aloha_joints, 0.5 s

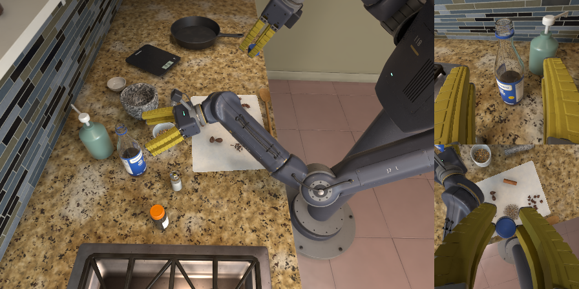R joints 119 14 -93 94 -130 124 -118, 604 -32 391, 39 -20 -90, -47 -88 0, 29. L joints 58 6 -46 73 144 76 34, 903 89 186, 95 15 -28, 16 -99 0, 93. Camera 758 575 788, -8 -59 -81, -100 9 4
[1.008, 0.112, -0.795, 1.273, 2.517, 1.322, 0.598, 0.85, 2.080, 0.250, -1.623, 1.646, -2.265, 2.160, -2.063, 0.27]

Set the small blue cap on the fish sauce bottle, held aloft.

[1.005, 0.038, -0.772, 0.952, 2.502, 1.009, 0.803, 0.84, 2.080, 0.250, -1.623, 1.646, -2.265, 2.160, -2.063, 0.24]
